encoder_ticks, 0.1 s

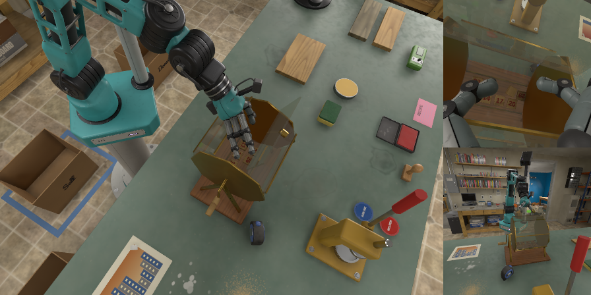R joints -53 13 104 8 16 71, 392 436 326, 53 50 -68, 83 -48 29, 37, tips 0 -27 108, 19 84 110, 0 26 109, -19 86 108. Camera 660 259 875, -40 15 -90, 26 96 5
1439,2197,3233,2137,2230,2860,37,0,-27,108,19,84,110,0,26,109,-19,86,108

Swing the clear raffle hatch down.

1413,2192,3218,2209,2215,2693,49,0,-32,109,19,87,108,0,31,110,-19,86,109
